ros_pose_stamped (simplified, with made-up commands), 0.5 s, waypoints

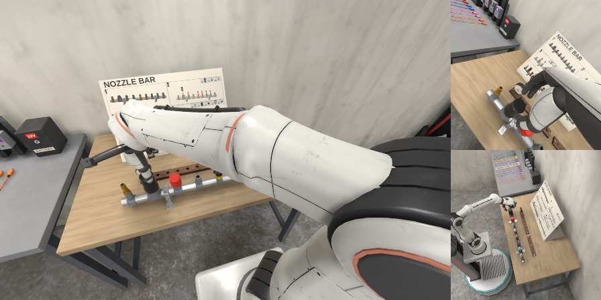R 480 285 198, 0 0 -100, 94 34 0, 62, tips 21 25 176, 33 108 178, 9 109 178, -14 57 93, -30 56 84. Base. Camera 19 135 680, 69 -20 -70, -28 -96 0
pose: {position: {x: 0.4797, y: 0.2851, z: 0.1984}, orientation: {x: 0.574, y: 0.819, z: 0.000, w: 0.001}}
gripper: {position: 0.0619}
thumb: {thumb_x: 0.0213, thumb_y: 0.0254, thumb_z: 0.1765}
index: {index_x: 0.0332, index_y: 0.1083, index_z: 0.1779}
middle: {middle_x: 0.0089, middle_y: 0.1087, middle_z: 0.1776}
ring: {ring_x: -0.0138, ring_y: 0.0573, ring_z: 0.0932}
little: {little_x: -0.0299, little_y: 0.0558, little_z: 0.0843}
base: {forward: 0.0000, left: 0.0000, turn_left: 0.000}

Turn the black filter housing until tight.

pose: {position: {x: 0.4822, y: 0.2886, z: 0.1848}, orientation: {x: 0.574, y: 0.819, z: 0.000, w: 0.001}}
gripper: {position: 0.0664}
thumb: {thumb_x: 0.0212, thumb_y: 0.0224, thumb_z: 0.1768}
index: {index_x: 0.0333, index_y: 0.1103, index_z: 0.1781}
middle: {middle_x: 0.0088, middle_y: 0.1097, middle_z: 0.1775}
ring: {ring_x: -0.0139, ring_y: 0.0578, ring_z: 0.0937}
little: {little_x: -0.0293, little_y: 0.0558, little_z: 0.0848}
base: {forward: -0.0001, left: -0.0001, turn_left: 0.000}
